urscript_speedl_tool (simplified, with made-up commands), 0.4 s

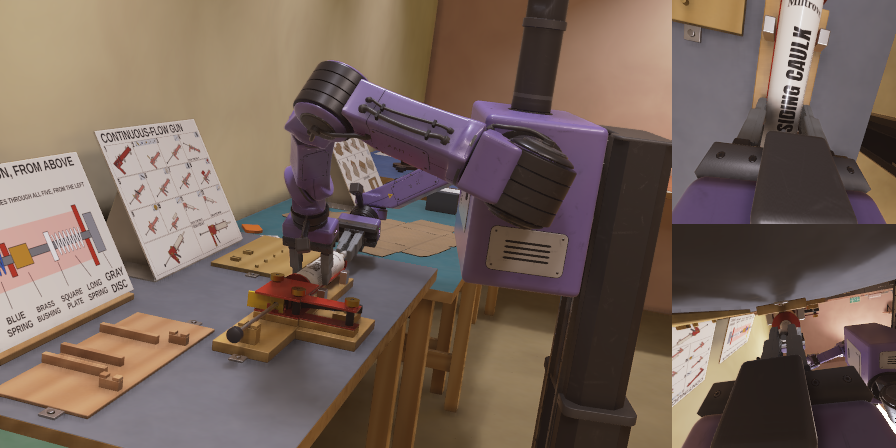R 72 447 1805, -27 34 -90, 96 0 -28, 12. L 6 440 1582, 12 91 40, 96 0 -29, 48. Base. Camera 492, 2 21 98, 99 -12 0

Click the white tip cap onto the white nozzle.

right: speedl(in_tool([-0.007, 0.000, 0.019, 0.00, 0.00, 0.00]), a=5)
right: rq_move(255)
left: speedl(in_tool([0.021, 0.001, 0.009, 0.00, 0.00, 0.00]), a=5)
left: rq_move(151)
set_base([0.000, 0.000, 0.000])
